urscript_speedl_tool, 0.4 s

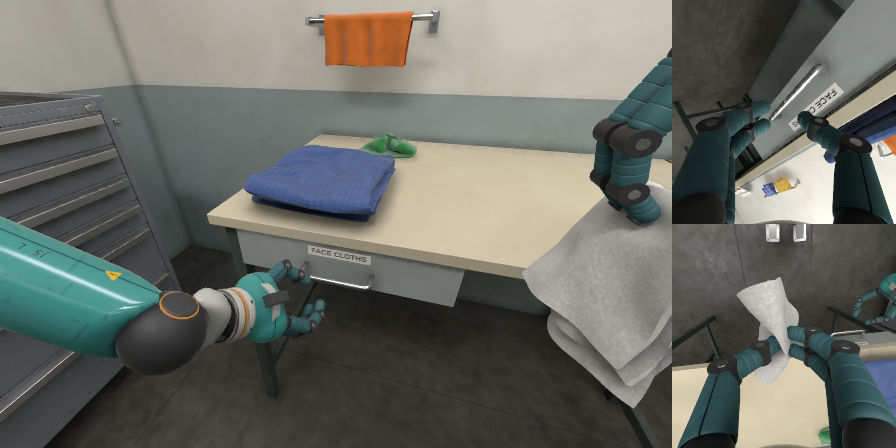R 226 88 173, -10 99 4, -95 -10 29, 4, tips 0 -11 143, 12 10 144, -12 11 145. L -47 340 328, 48 53 71, -34 -63 70, 30, tips 0 24 146, 12 -23 147, -12 -23 147. Base. Head 17 32. Camera 1065, 0 52 85, 100 0 0

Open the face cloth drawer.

speedl(in_tool([0.000, 0.000, 0.000, 0.00, 0.00, 0.00]), a=5) # right
rq_move(255) # right
set_thumb([0.000, 0.000, 0.000]) # right
set_index([0.000, 0.000, 0.000]) # right
set_middle([0.000, 0.000, 0.000]) # right
speedl(in_tool([-0.006, -0.007, 0.039, -0.22, 0.12, 0.44]), a=5) # left
rq_move(194) # left
set_thumb([0.000, 0.000, 0.000]) # left
set_index([0.000, 0.000, 0.000]) # left
set_middle([0.000, -0.003, 0.000]) # left
set_base([0.000, 0.000, 0.000])
set_head([0.00, 0.00])
